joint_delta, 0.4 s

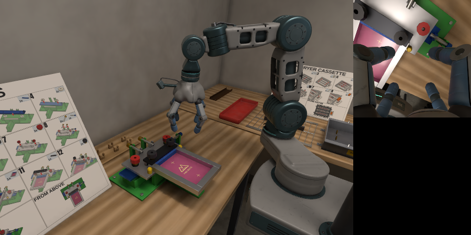R joints 50 -86 4 104 0 71 140, 441 76 183, 1 0 -100, -24 -97 0, 87, tips 0 -54 158, 53 0 157, 0 52 158, -53 0 158. Torso joints 579. Base. Camera 78 683 551, 50 -75 -44, -82 -57 5

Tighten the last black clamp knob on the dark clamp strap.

R570481391567498547451503t500499500i502500500m500502500r498500500
